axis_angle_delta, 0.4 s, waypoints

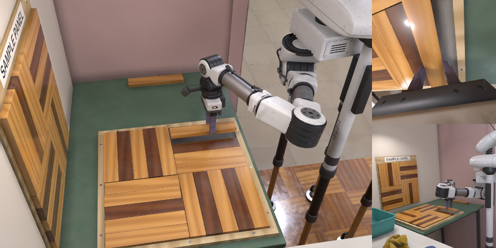R 546 22 59, 1 14 -99, -11 -98 -14, 44. Base. Camera 904 984 977, -20 -72 -67, -96 27 0

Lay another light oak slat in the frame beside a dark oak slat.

position: 0.1 0.9 -2.4; rotation: 0.51 -0.86 0.03 0.7; gripper: 3.5
base: 0.0 0.0 0.0
